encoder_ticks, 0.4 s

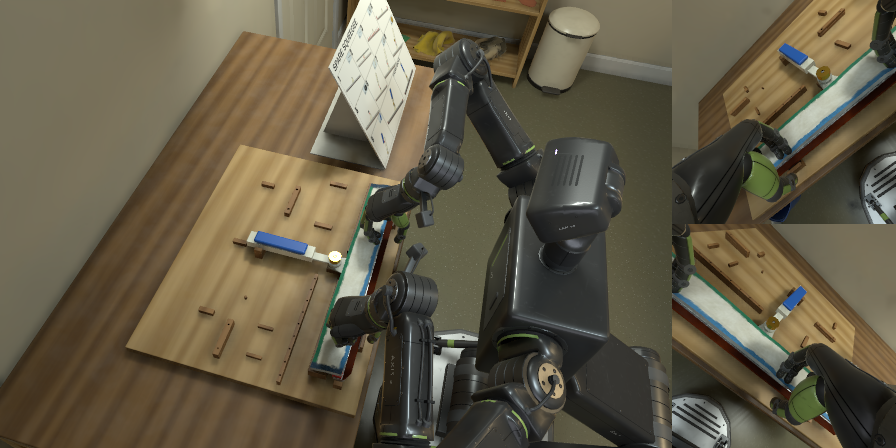R joints 129 29 -91 124 -79 86 -89, 329 -39 59, -17 -1 -99, 98 8 -17, 28, tips 15 25 124, 24 68 125, 6 68 125, -10 40 66, -21 39 59. L joints 118 60 -79 132 100 -96 68, 330 190 60, -18 2 -98, -98 10 18, 27, tips 15 -26 124, 23 -68 126, 6 -68 125, -10 -40 66, -22 -39 60. Torso joints 199. Base. Camera 289 621 945, 13 -59 -79, -96 -27 4
3513,2379,1016,3464,1149,3025,1040,28,15,25,124,24,68,125,6,68,125,-10,40,66,-21,39,59,3394,2726,1147,3555,3183,957,2826,27,15,-26,124,23,-68,126,6,-68,125,-10,-40,66,-22,-39,60,199,0,0,2048

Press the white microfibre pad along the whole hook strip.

3520,2382,1025,3452,1163,3035,1026,28,15,26,124,24,68,125,6,68,126,-10,40,67,-21,39,59,3404,2716,1155,3540,3197,945,2824,28,15,-25,124,24,-69,126,6,-68,125,-10,-40,66,-21,-39,60,199,0,0,2048
